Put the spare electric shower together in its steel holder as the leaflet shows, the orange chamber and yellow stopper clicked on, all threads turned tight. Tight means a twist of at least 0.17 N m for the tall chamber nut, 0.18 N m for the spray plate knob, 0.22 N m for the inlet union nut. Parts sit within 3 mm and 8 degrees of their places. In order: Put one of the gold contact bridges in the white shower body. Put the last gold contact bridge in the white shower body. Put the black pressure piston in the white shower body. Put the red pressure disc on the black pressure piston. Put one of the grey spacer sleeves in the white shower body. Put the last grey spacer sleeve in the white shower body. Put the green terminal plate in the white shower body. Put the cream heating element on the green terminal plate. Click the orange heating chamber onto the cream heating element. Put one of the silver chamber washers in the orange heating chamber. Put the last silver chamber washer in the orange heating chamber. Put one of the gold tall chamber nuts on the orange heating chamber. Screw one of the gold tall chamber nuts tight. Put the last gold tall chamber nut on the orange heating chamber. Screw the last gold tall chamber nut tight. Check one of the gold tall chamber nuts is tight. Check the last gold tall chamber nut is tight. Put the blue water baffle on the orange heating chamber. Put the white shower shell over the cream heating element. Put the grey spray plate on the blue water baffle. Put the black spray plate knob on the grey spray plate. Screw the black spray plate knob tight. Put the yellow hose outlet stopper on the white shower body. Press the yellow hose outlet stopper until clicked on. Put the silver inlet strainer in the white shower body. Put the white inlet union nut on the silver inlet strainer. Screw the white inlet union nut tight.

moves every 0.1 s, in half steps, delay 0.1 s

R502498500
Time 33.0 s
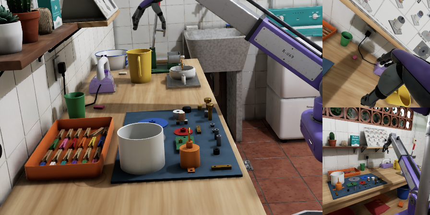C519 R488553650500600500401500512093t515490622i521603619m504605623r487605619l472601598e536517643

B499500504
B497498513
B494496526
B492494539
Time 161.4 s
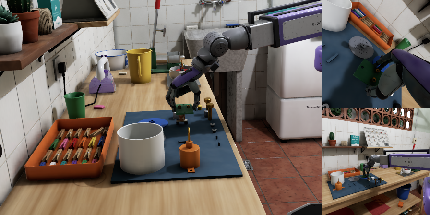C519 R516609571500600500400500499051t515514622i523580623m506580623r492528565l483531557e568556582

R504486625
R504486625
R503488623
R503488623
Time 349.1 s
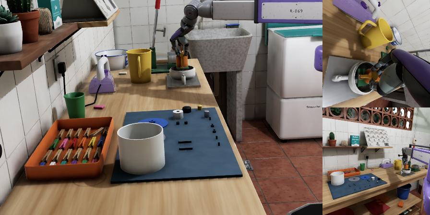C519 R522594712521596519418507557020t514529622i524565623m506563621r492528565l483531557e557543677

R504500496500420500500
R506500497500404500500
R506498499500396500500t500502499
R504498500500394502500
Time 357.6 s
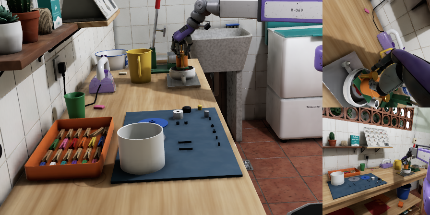C519 R522594711498596529406508467021t514529621i525566623m506564622r492530573l484531563e567543691

R504500502498400502500t500499500i499495499m501499500r499502505l499502508
R504498502498414502500t500498501i499492499m501496501
R502498500498440500500i499498500
R502498500498484498500m500495500r500500501
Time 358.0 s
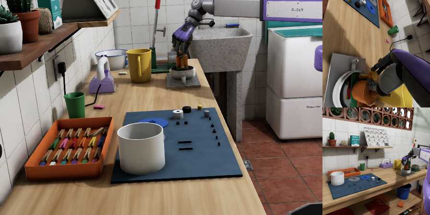C519 R522594712480596521446507416021t514527622i524564623m506562624r491532578l482532570e562543709

R502500498498526498500t501506498i499496499m500498498r500499499
R500500498498566500500t502513496i499493498m499495496r500499496l501499497
R498500498500590500500t502518494i498490498m499492496r500499496
R498498498500602500500r500499496l501499496
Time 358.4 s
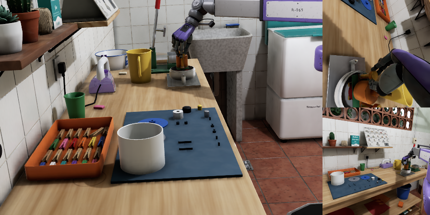C519 R522594712489596525421507439017t514530621i524563623m506561622r491531576l483531567e566543702

R496498498502604500500t502515495i498490498m500492497r500499496l501499496
R496498500502604500500r500499496l501500496
R496498500502606500500r500499496l501500496
R498498500502606500500r500499496l501500496
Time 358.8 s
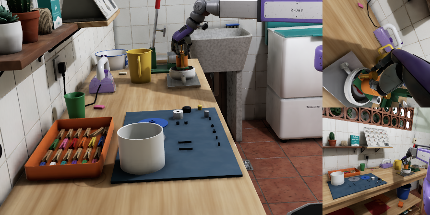C519 R522594712506596527400507496016t514530621i524563623m506561622r492530572l483531563e567543690

R498498502502602500500t502512496i499493498m500494497l501500498
R498498502504584500500t501504499i500498499m500498499r500500501l500500501
R500498502504560500500t500499500i500501500m500501500
R500498500502516498500r500501502l500500502
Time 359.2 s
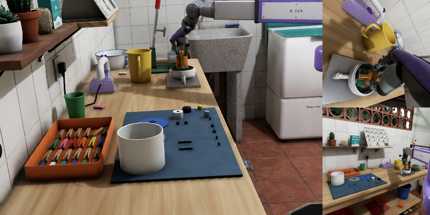C519 R521594712520596519417507555018t514529621i524563623m506561622r492529571l483531561e559543678

R502498498500474498500i499501500m500501500
R504498496500434498500t501500500i500501500m500501500l500500501
R505498494500410500500t500499500i500501500m500501500
R506498497500400502500m500501500
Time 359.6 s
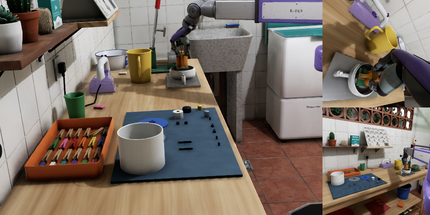C519 R522594712515596525404508527021t514528621i524566623m506563623r492530572l483531562e563543681

R506498499500396502500t500500499
R506498501498396502500t500501500
R506498501498394502500t500502500
R506498501498396502500
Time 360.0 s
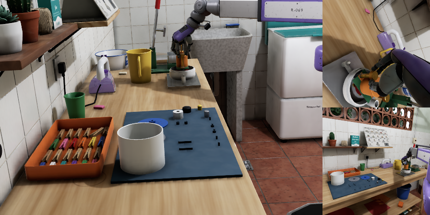C519 R522594712495596529409508459022t514528621i524566623m506564623r492530573l483531563e567543696

R504498500498398500500t501500501i500498500m500499500r500501505l499502508
R504498502498416500500t501503501m501500500
R502498502498440500500t501504501
R502500500498484500500t500506500
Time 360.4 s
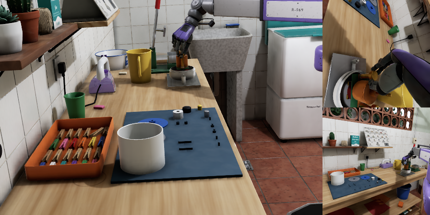C519 R522594712481596522443508418020t515529622i524565623m507564623r492531577l482532569e564543707

R500500498498526500500t501506498i499494499m499496499
R498500496498566500500t501512495i499490498m499493497r500499496l501499497
R496500496500590500500t503518492i498488497m499490496
R496498498500600500500t503518493r500499496l502499496
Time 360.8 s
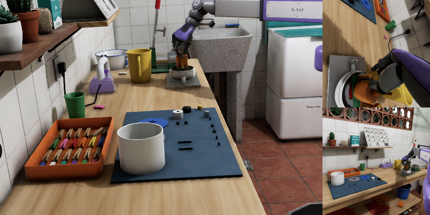C519 R522594712489596525421507439017t514531622i524564623m506562622r492531575l482532568e566543702

R496498498502604500500t503518493i498488497r500499496l502500496
R496498500502604500500r500499496l502500496
R496498500502606500500r500499496l501499496
R496498500502604500500r500499496l500499496
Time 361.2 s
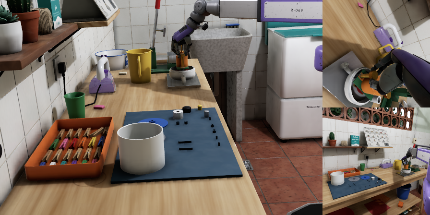C519 R522594712508596526400507504016t514531622i525563623m506562622r492529572l484531562e566543687

R496498502504602500500t503514495i498491498m500494498l501500498
R496498502504584500500t501505499i499497500m500498500r500500501l500501501
R498498502504560500500t500499500i500501500m500501500
R500498500502516498500r500501502l500500502
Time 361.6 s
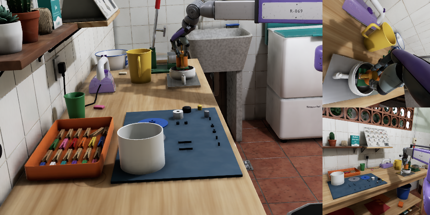C519 R522594712521596518419507558018t514529622i525564623m506562622r492529571l484531561e557543677

R500498498500474498500i500501500m500501500
R502498496500434498500t501500500i500502500m500502500
R504498496500410500500i500502500
R506498499500398502500
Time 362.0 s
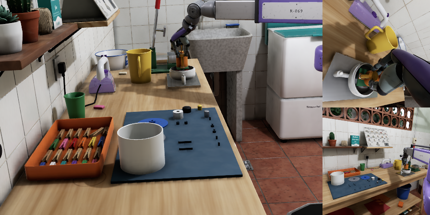C519 R522594712515596525404508527022t514528622i525566623m506564622r492530572l484531562e563543681

R506498499500398502500t500500499
R506498499498396502500r500500501l500500502
R506498501498396500500m500501500r500500502
R506498501498394500500l500500503
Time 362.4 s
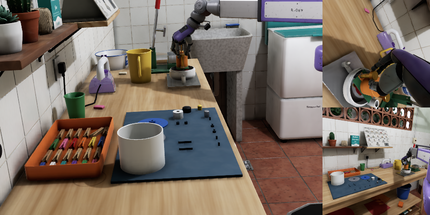C519 R522594712495596529409508459022t514528621i525567623m506565622r492530573l484531564e567543696

R504498500498398502500
R504498502498414502500t500500501r499501501l500500502
R502498502498436500500i499500500m500501501r499501502l499500503
R502500500498466498500r499501502
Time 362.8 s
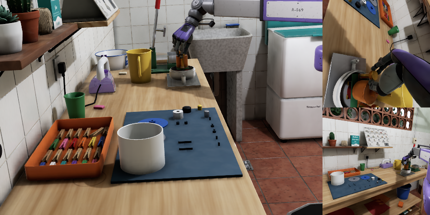C519 R522594712480596522443507418023t514528622i525567623m506565622r492530575l483531566e564543707

R502498500498486498500r500501502l500501503
R502498498t501500500l500501502
Rl500501502
hold
Rt500504500i500494500m500496500l500501502
